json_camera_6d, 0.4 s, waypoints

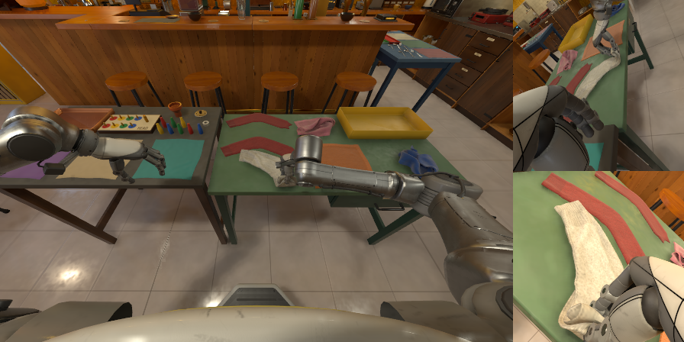R 122 31 707, 3 77 64, -17 -63 76, 2, tips 16 39 136, 26 56 136, 7 58 137, -11 51 130. L -342 14 530, 0 64 77, -87 38 -32, 69, tips 12 -8 134, 25 -94 135, 7 -93 135, -11 -94 131. Base. Head 0 50. Camera 1416, 0 -64 -77
{"right": {"position": [0.122, 0.031, 0.707], "rotation": [-0.985, 0.136, -0.109, -0.171, -0.627, 0.760], "gripper": 0.002, "thumb": [0.016, 0.039, 0.136], "index": [0.026, 0.056, 0.136], "middle": [0.007, 0.058, 0.137], "ring": [-0.011, 0.051, 0.130]}, "left": {"position": [-0.342, 0.014, 0.530], "rotation": [0.497, 0.669, -0.553, -0.868, 0.380, -0.320], "gripper": 0.069, "thumb": [0.012, -0.008, 0.134], "index": [0.025, -0.094, 0.135], "middle": [0.007, -0.093, 0.135], "ring": [-0.011, -0.094, 0.131]}, "base": [0.000, 0.000, 0.000], "head": [-0.002, 0.872]}

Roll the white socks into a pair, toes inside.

{"right": {"position": [0.119, 0.024, 0.719], "rotation": [-0.985, 0.132, -0.115, -0.159, -0.393, 0.906], "gripper": 0.000, "thumb": [0.020, 0.064, 0.127], "index": [0.023, 0.046, 0.132], "middle": [0.006, 0.051, 0.133], "ring": [-0.011, 0.051, 0.130]}, "left": {"position": [-0.342, 0.014, 0.530], "rotation": [0.497, 0.668, -0.553, -0.868, 0.381, -0.320], "gripper": 0.069, "thumb": [0.011, -0.008, 0.134], "index": [0.025, -0.094, 0.135], "middle": [0.007, -0.093, 0.135], "ring": [-0.011, -0.095, 0.131]}, "base": [0.000, 0.000, 0.000], "head": [-0.001, 0.871]}
